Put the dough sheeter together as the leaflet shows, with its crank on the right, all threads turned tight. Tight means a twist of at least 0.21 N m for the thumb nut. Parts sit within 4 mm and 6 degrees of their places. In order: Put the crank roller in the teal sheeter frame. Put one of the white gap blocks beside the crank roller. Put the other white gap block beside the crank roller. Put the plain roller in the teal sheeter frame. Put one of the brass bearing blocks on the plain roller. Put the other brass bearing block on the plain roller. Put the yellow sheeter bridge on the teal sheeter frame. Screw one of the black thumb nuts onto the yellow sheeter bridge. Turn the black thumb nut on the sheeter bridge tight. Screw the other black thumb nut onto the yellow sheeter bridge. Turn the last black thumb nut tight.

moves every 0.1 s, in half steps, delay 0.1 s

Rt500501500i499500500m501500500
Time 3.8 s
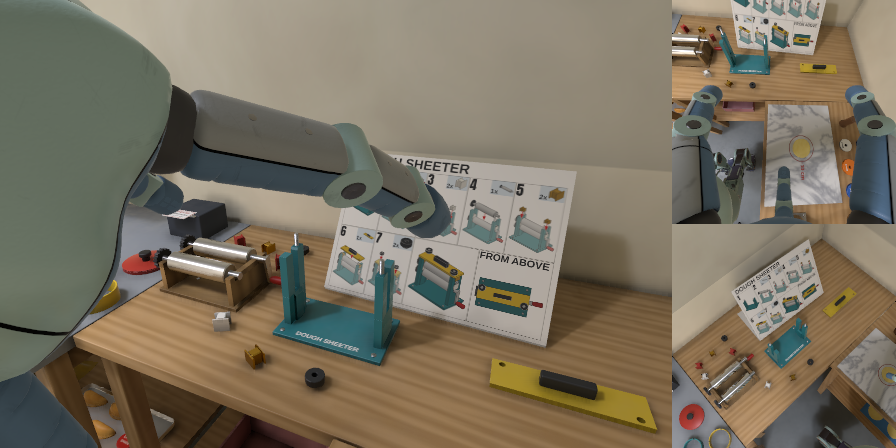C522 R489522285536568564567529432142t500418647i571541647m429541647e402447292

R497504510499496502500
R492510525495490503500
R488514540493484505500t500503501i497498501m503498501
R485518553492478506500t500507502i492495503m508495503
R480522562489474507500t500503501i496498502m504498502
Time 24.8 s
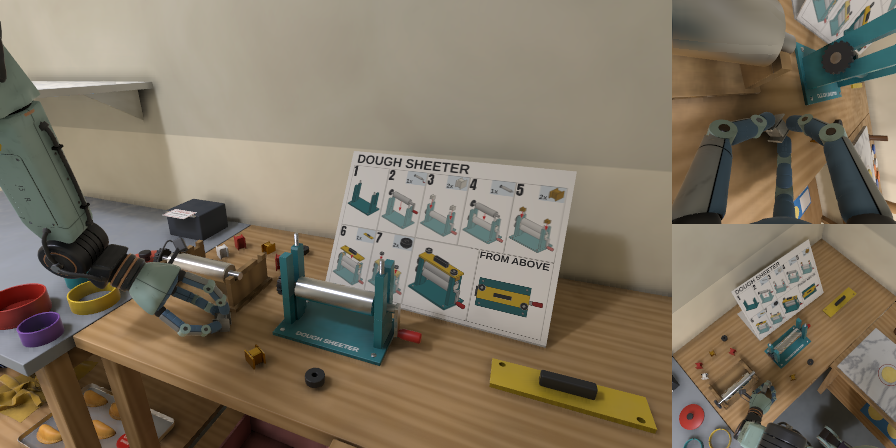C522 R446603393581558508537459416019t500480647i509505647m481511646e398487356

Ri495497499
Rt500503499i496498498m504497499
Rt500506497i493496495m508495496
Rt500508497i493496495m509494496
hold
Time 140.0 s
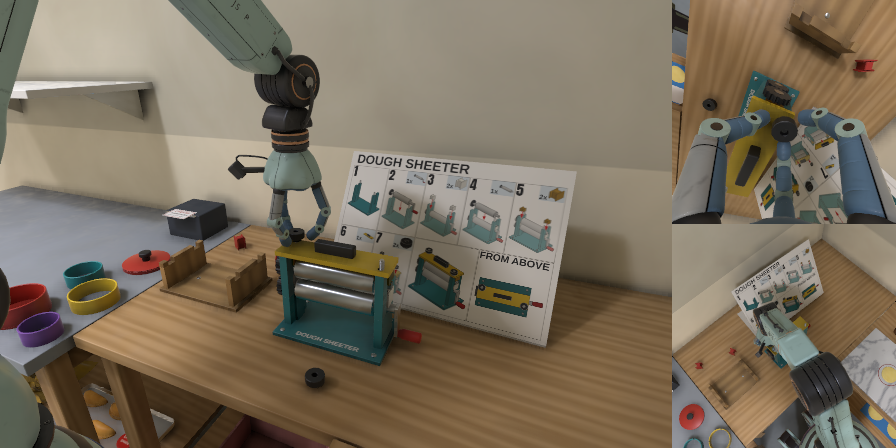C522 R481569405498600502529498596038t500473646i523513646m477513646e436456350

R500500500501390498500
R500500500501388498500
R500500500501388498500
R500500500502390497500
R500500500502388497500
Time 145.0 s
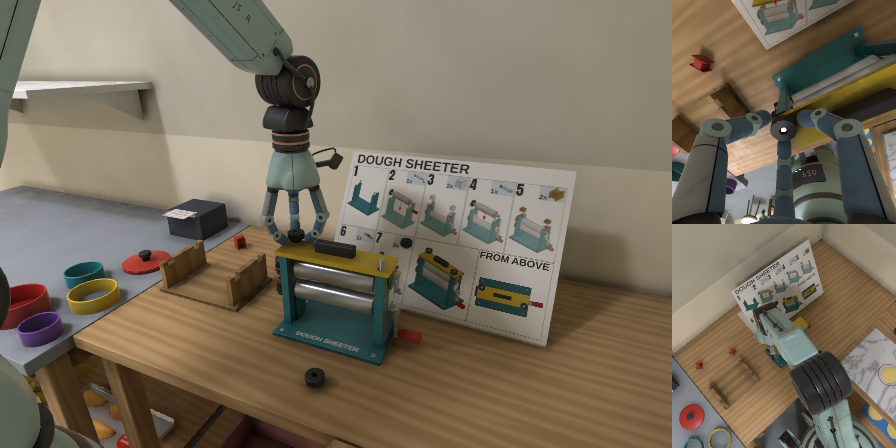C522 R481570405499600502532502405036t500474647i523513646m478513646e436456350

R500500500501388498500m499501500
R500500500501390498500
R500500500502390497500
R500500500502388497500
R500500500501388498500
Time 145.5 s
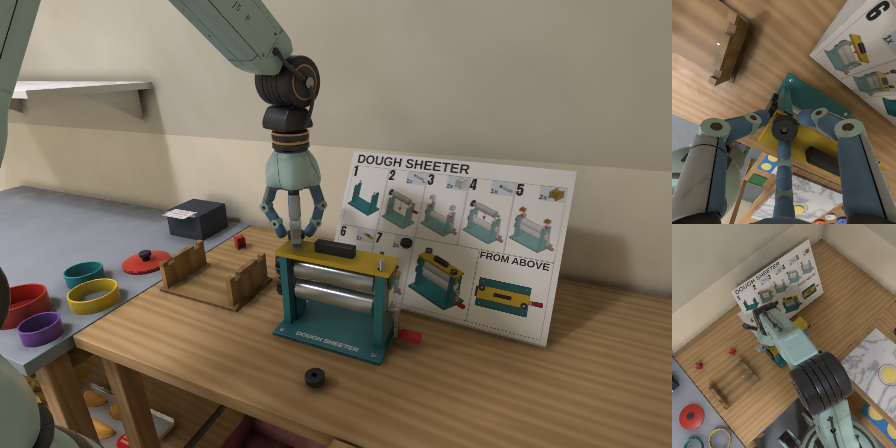C522 R481570405499600502598501481038t500473647i523513646m477514647e436456350

R500500500501388498500
R500500500501390498500
R500500500501390498500
R500500500501388498500
R500500500502388497500
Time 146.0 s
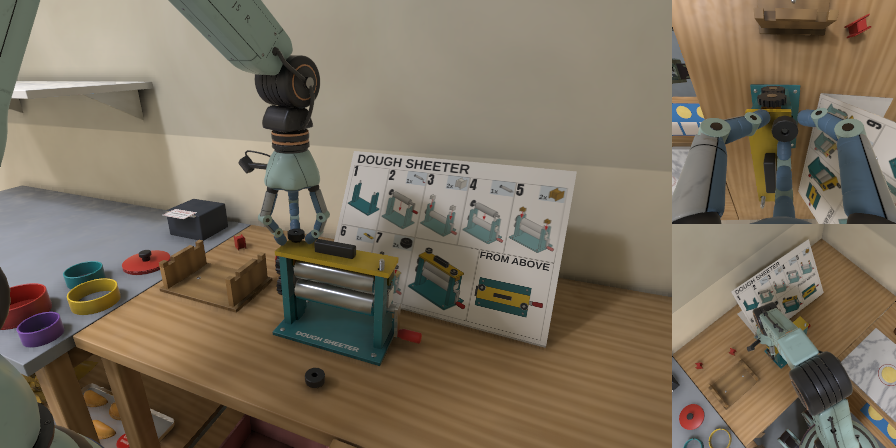C522 R481570405499600502573500568038t500473647i523513646m477514647e436456350

R500500500502390497500
R500500500501388498500
R500500500501390498500
R500500500502390497500
R500500500502388497500
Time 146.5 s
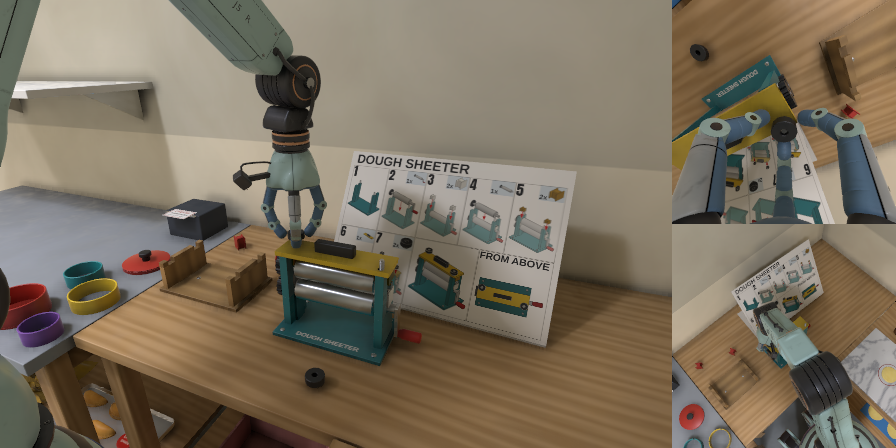C522 R481570405498600502478497597038t500473647i523513646m477514647e436456350

R500500500500388496500
R500500500499390497500
R500500500501390498500
R500500500501390498500
R500500500502388497500t500505500i496498500m504497500
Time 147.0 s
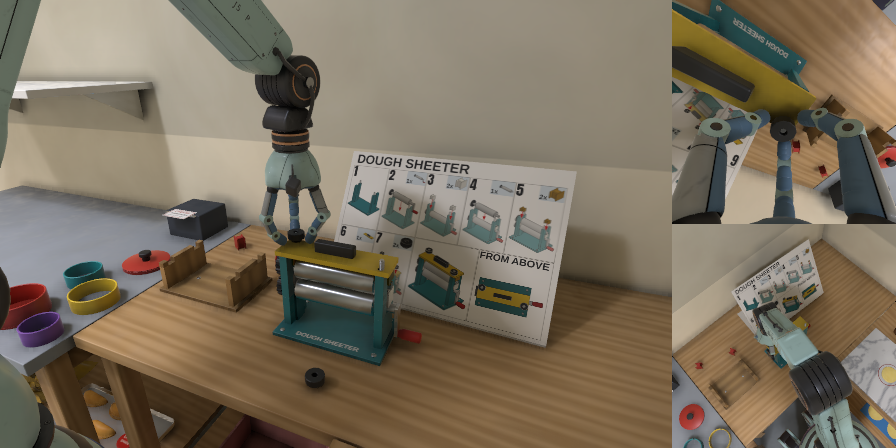C522 R481570405498600502402498519038t500473647i523513646m477514647e436456350

R500500500502388497500
R500500500501398498500t500505500i496497500m504497500
R500500500501436498500t500505500i496497500m504497500
R500500500500478500500t500502499i498498499m503499499
R500500500500496500500t500509496i489493494m512494494
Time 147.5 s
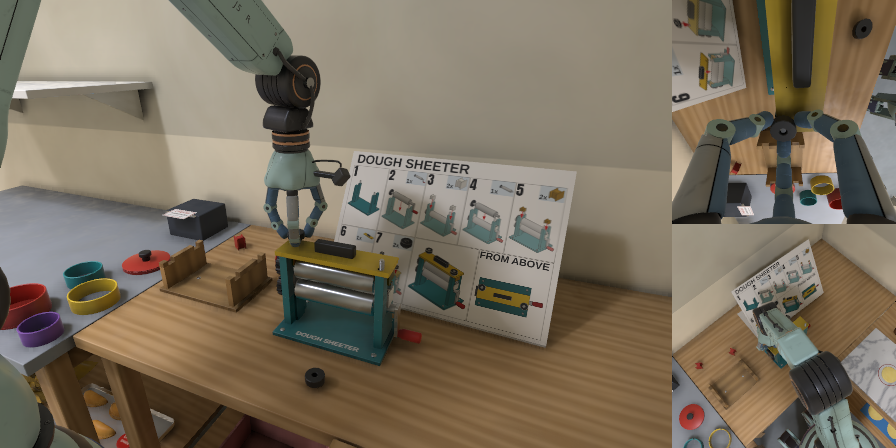C522 R481570405499600502418500442028t500478647i518511647m481510647e436456350

Rt500516492i481489489m520489488
R500500500500508500500t500520490i477487486m524487485
R500498500500544500500t500521489i475485484m526486483
R500498500499584502500t500521489i475485483m526485483
R500498500499602502500
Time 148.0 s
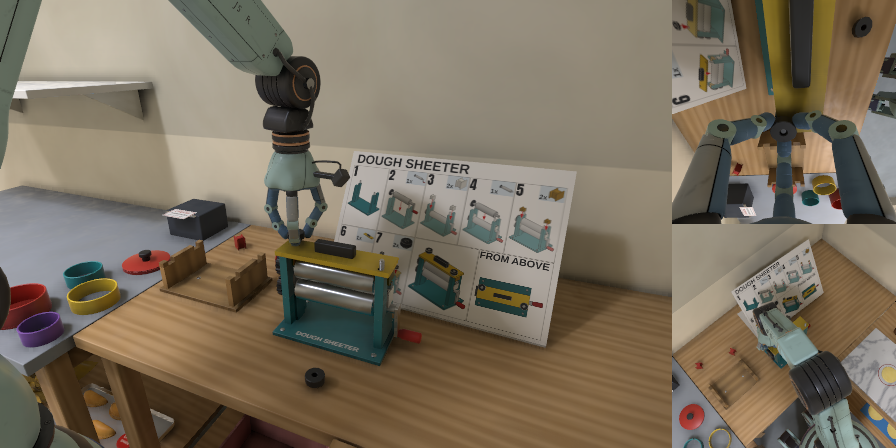C522 R481570405499600502408500462024t500480646i517510645m483510646e436456350

R500498500499604502500t500521489m525484483
R500498500499606502500
R500498500498606503500
R500498500500606504500
R501498498501606503500
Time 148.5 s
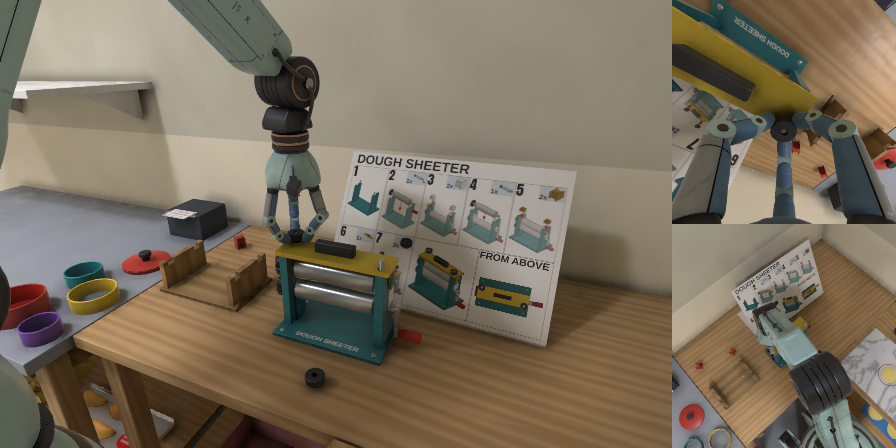C522 R481570405499600502417498556024t500480646i517510645m483510645e436456350

R499498497499606502500
R498498499498606503500
R500498500498606503500
R501498498499606502500
R498498499499604502500
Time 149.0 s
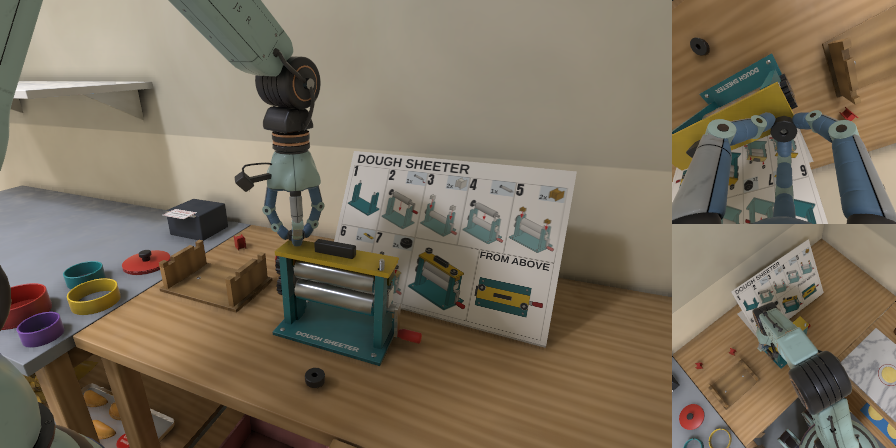C522 R481570405499600502502498600024t500480646i517510645m483510645e436456350

R498498499501604503500
R499498497500606504500
R499498497498606503500
R498498499498608503500i474486482m524483483
R498498499499606502500
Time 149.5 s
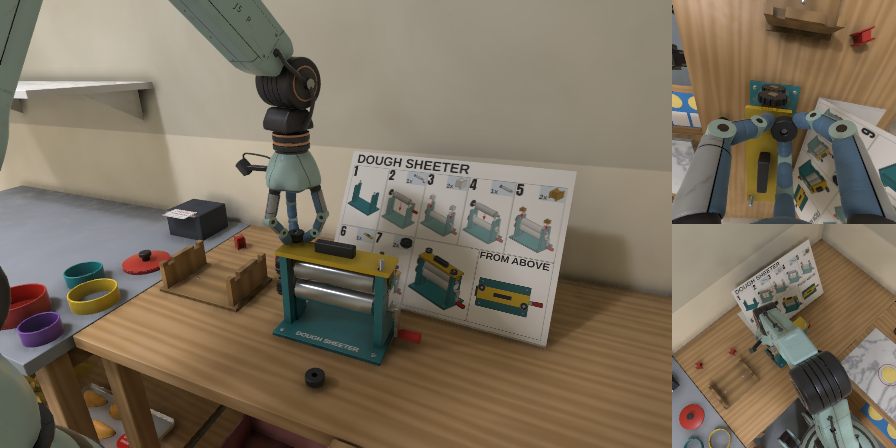C522 R481570405499600502579500561024t500480646i517510646m483511645e436456350

R498498499499604502500
R498498499501604503500
R498498499501606503500
R498498499499602502500
R498498499499580502500
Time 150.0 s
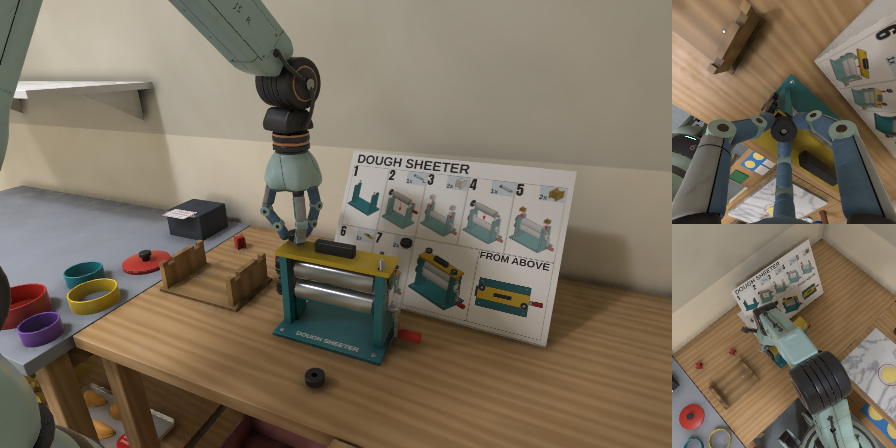C522 R481570405499600502591502459023t500480646i517510646m483510645e436456350

R498498499499560502500
R498498499499552502500
R498498499502550501500
R500498500502550501500
R500496500499550502500i472488482m522481484
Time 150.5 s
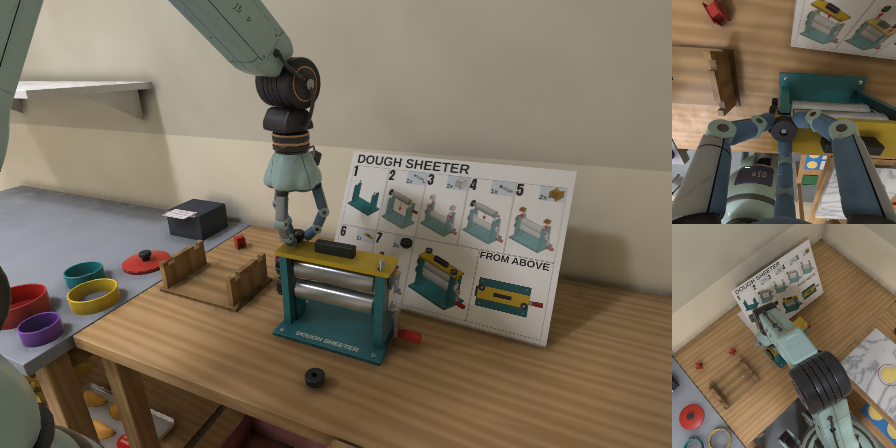C522 R481570405499600502555503417024t500480646i518508646m485511645e436456350

R500498500499550502500
R500498500500550500500i470490482m521480484
R500496500500550500500
R500498500499548502500
R500498500499536502500i469492482m520479484
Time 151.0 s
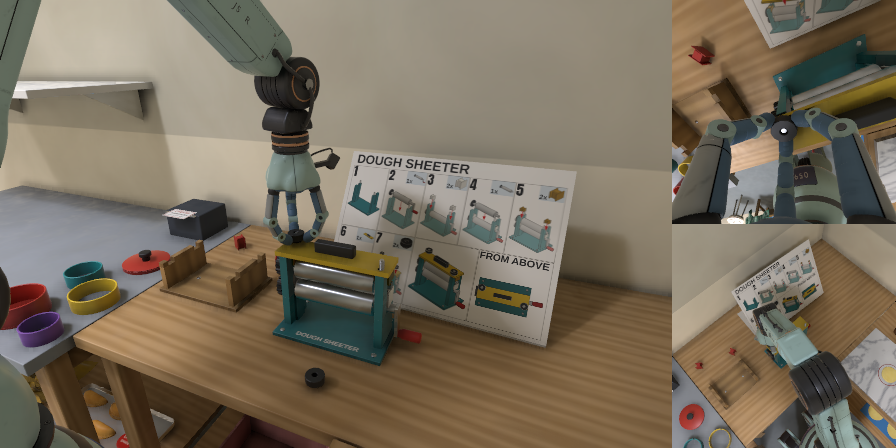C522 R481570405499600502517502401023t500480646i519507646m485512645e436456350

R500500500500490500500i469493482m519477484
hold
hold
hold
Rt501521489i469493482m519477483
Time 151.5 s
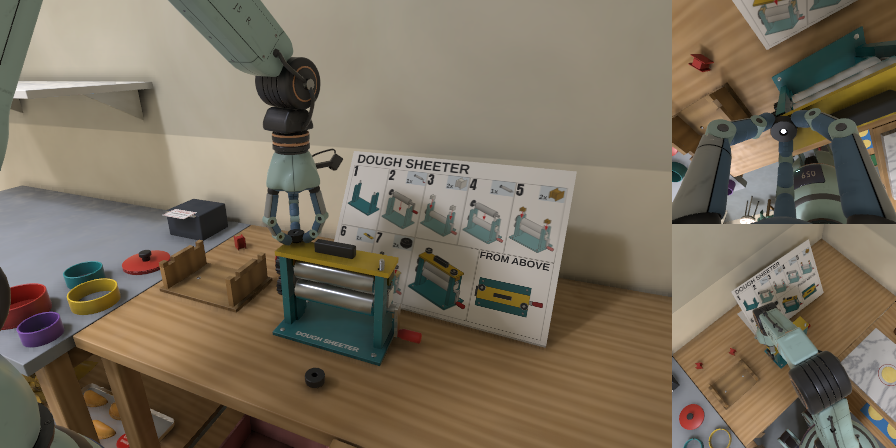C522 R481570405499600502514502401023t500480646i518507645m485512645e436456350

R498500499500508500500
R498500499500528500500
R498500499500542500500t501521489i468494482m519476484
R500500500500530500500t501521489i468495482m518475484
Rt501521489m517474484
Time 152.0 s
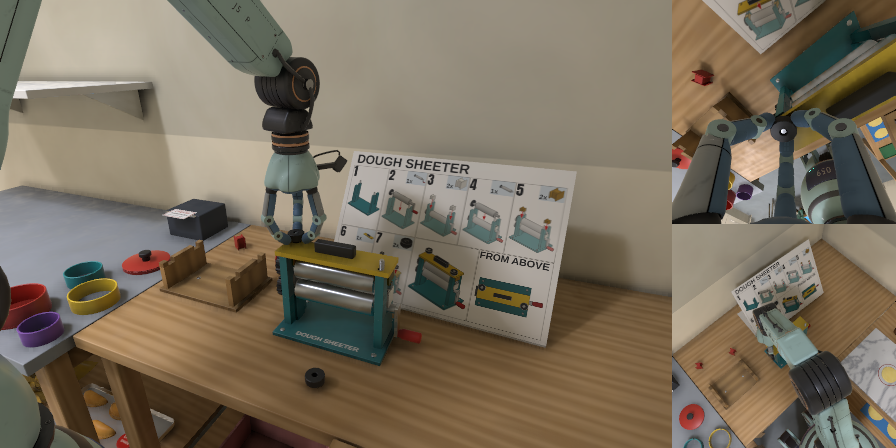C522 R481570405499600502493502400023t500480646i519507645m485513645e436456350

hold
Rt501521489i468496482m517472483
Rt501515493i476497488m516482488
Rt500505499i493499498m504494498
Rt500499500i501501500m499500500
Rt500497500i502502500m497501500
Rt500496499i502503500m496501500
hold
Rt500499500
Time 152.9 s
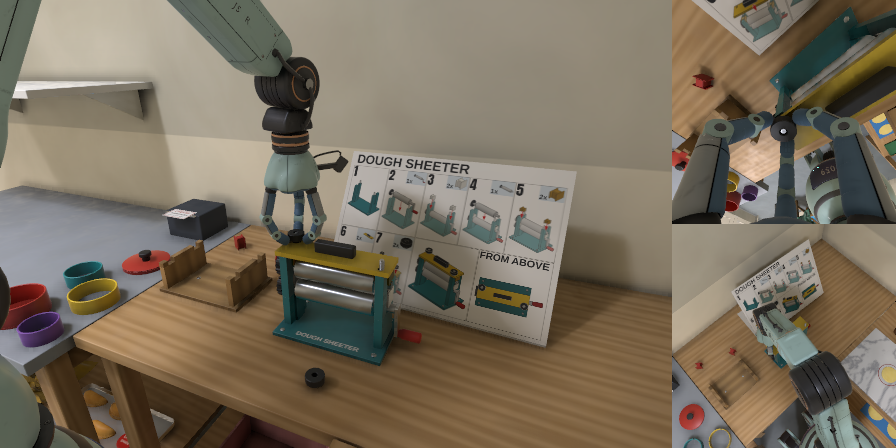C522 R481570405499600502492502400031t500476646i521508646m482515645e436456350

Ri501501500
Ri501501500
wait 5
R500482500
R500462496500498500500
R503450483500490500500t500499500i501501500m498499500
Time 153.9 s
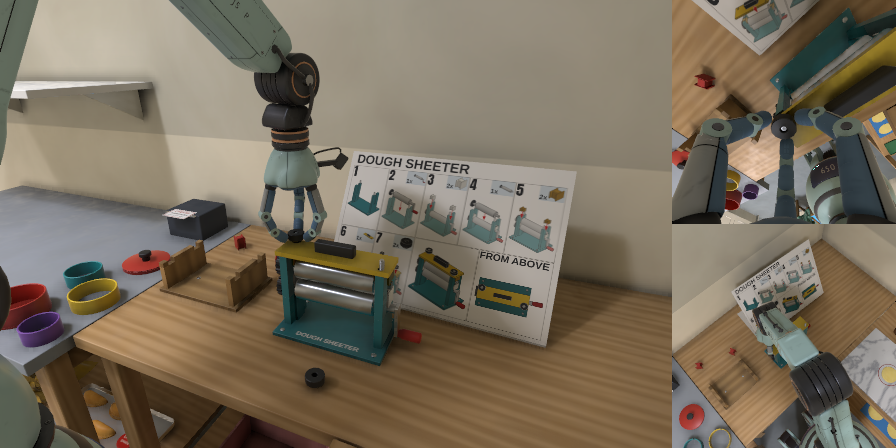C522 R481566404499600502492502400033t500475646i522510646m481515646e435455348

R505448468500480500500i501503501m497499501
R510464452500472500500t500498501m496499501
R513484440498466499500
R515496432498462499500i500502500
R514498427498462499500
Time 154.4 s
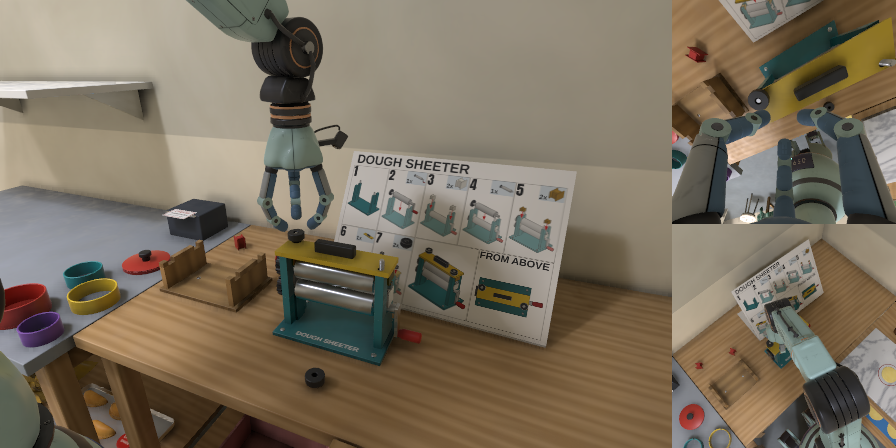C522 R484558391499600502520502402037t500473647i523513646m477514646e430451339

R514504422497464501500
R517510422497464501500
R515518429498462499500
R512528437498462499500
R511540448498462499500
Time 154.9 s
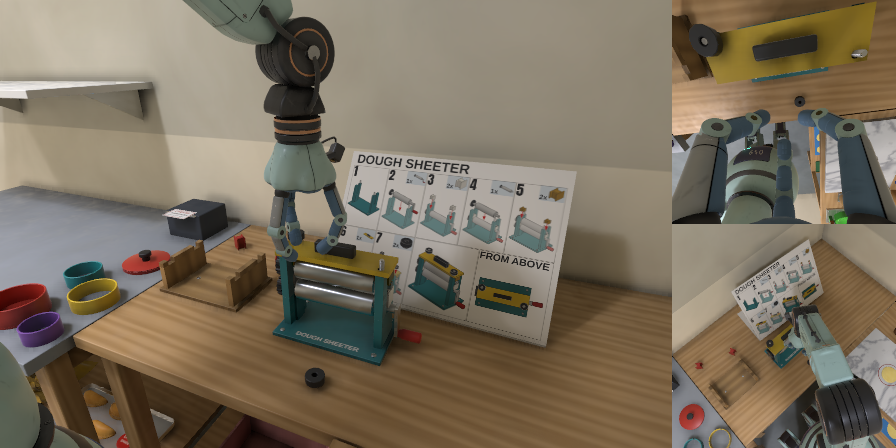C522 R487562371499600501552502415037t500473647i523514646m477514647e427449334

R510552457500464500500
R507564465500464500500
R506570475498464499500
R504580481498462499500
R501584487499462497500
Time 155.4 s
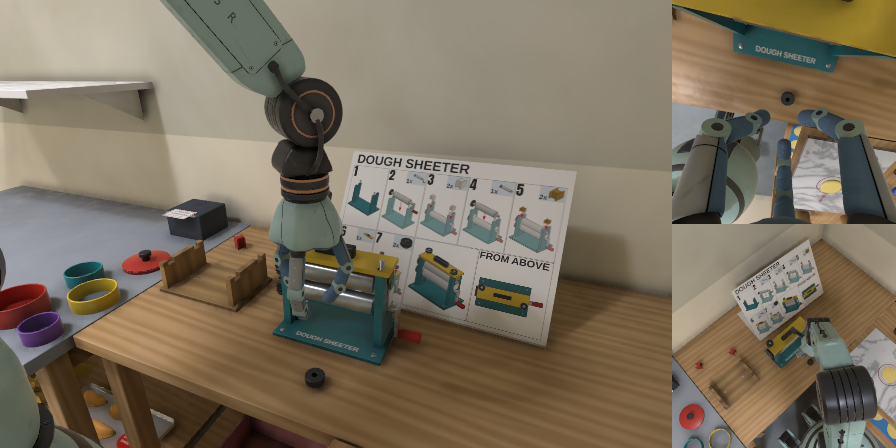C522 R489580362499600500578501438037t500473647i523514646m477514647e437453339

R502580489501466498500
R501570491500470500500
R500552493498478499500
R500534496501486498500
R499518497
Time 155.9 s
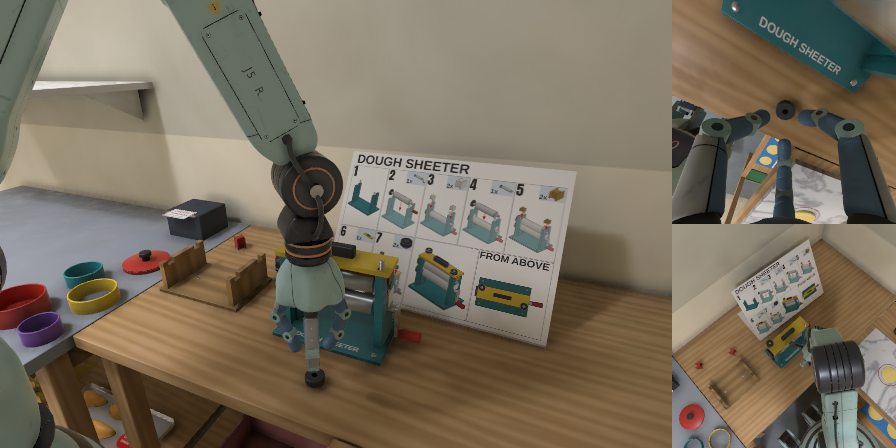C522 R489597360499600500591501459037t500473647i523514646m477514647e449459345

R501504498500498500500
R500500500
hold
R500502500
R500510500
R501522498
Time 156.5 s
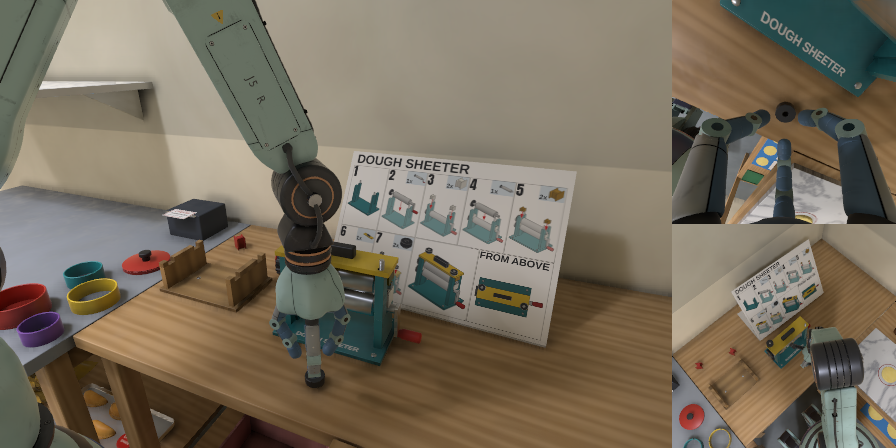C522 R489598360499600500592501460037t500473647i523514646m477514647e450460346

R501532498
R504538498t500506500i496498500m504497500
R501534498
R500524500t500506500i496498500m504497500
R500512500t500506500i496497500m504497500
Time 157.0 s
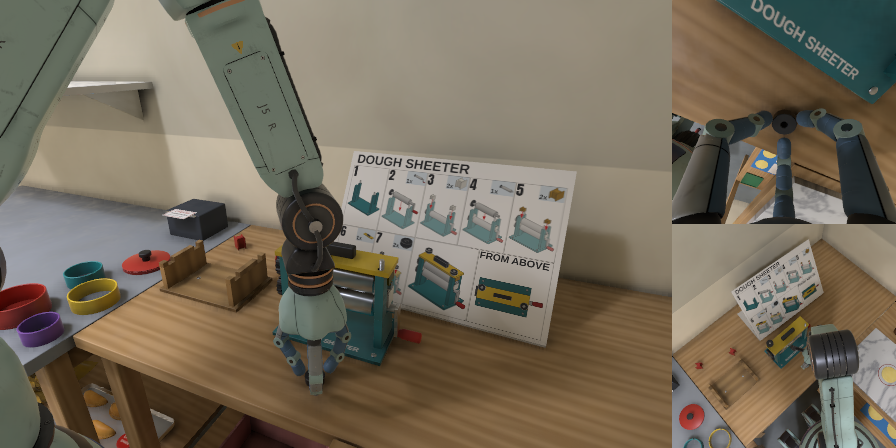C522 R490606359499600500592501460030t500478647i520512646m480511647e457465349

R500504500t500503500i499499500m504498500
Rt500503498i497498498m504498498
Rt500506496i492495496m508496496
Rt500509495i489493494m511493494
Ri489494495
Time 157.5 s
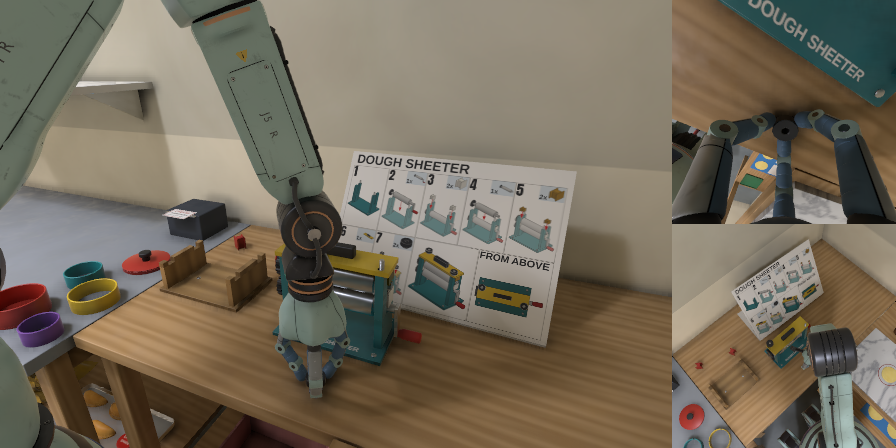C522 R490607359499600500591501460025t500481646i519511646m482511646e457465350

Rt500508497m510494495
R500500500
R500498500
R500484500
R501468498500498500500
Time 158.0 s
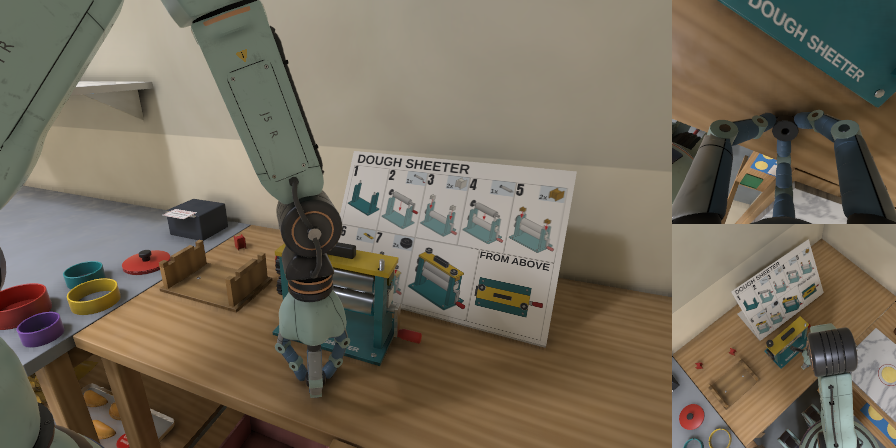C522 R490606359499600500592501460025t500481646i519511646m482510646e456464349

R503450495500492500500
R505434491500484500500
R509420489498476499500
R515410490498470499500
R525412506498470499500
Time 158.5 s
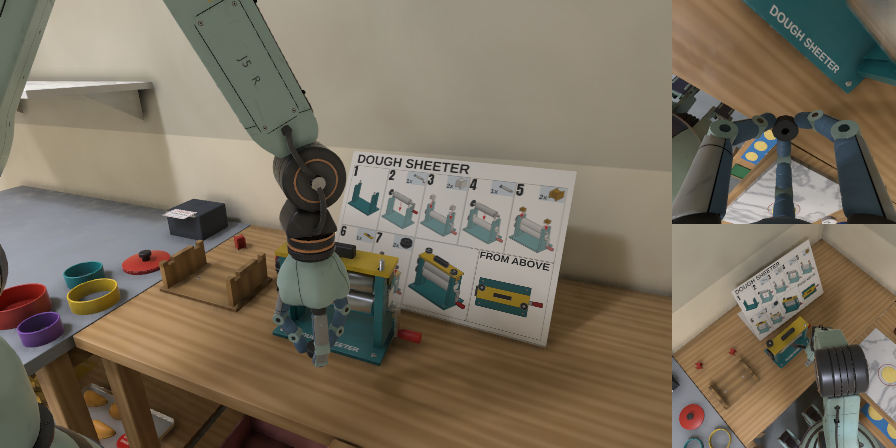C522 R492587357500600500597500476025t500481646i519511646m482510646e443455341

R536420522498468499500
R543432538498466499500
R548440548500468500500
R554444554500468500500
R555448557498468499500
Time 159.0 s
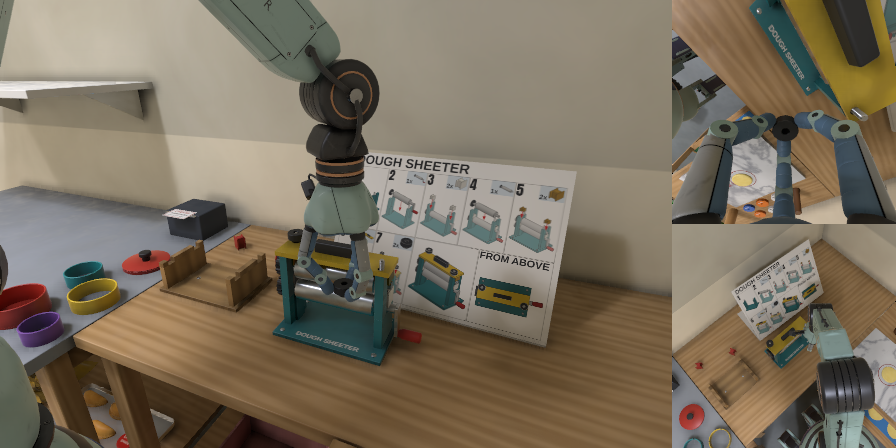C522 R504568367501600499600499507025t500481646i519511646m482510646e440454340

R551454554498472499500
R542462547500478500500
R532472536500482500500
R521482522500488500500
R512490512501494498500
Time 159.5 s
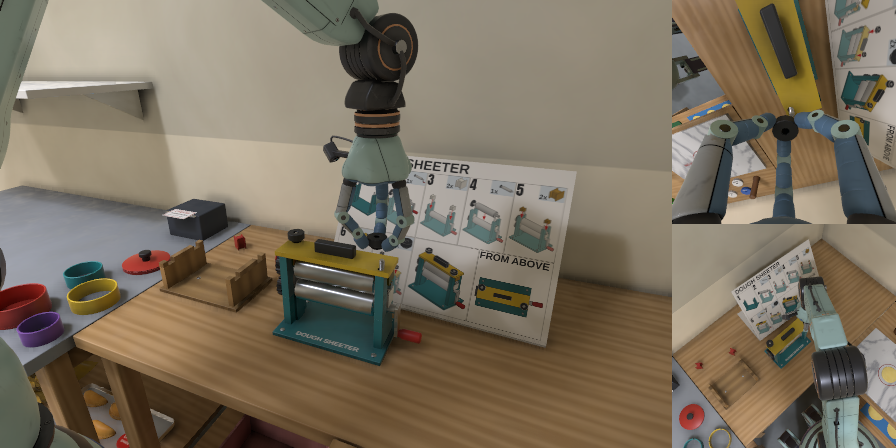C522 R514559379501600498596499526025t500481646i519511646m482510646e445457344

hold
hold
hold
R500502500i490494496m511495495
R503508499
R503512499499500502500
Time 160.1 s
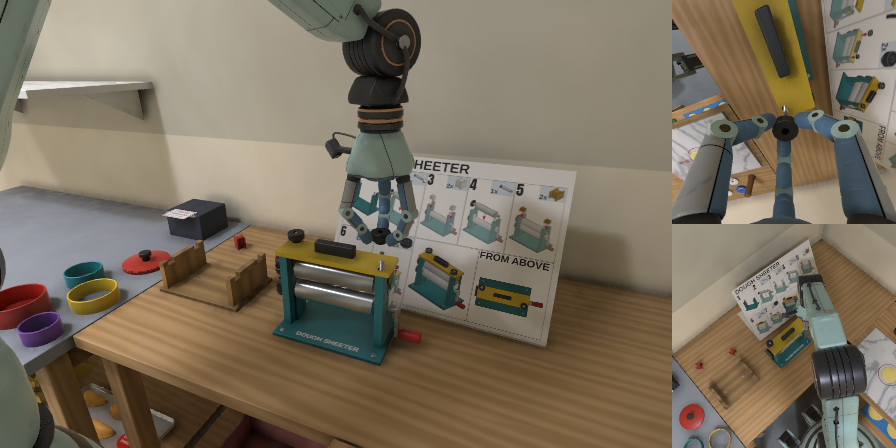C522 R515559379502600499596498527025t500481646i519511646m482510646e446457344

R503512499
R503510499
R501510498
R500512500
R500512500
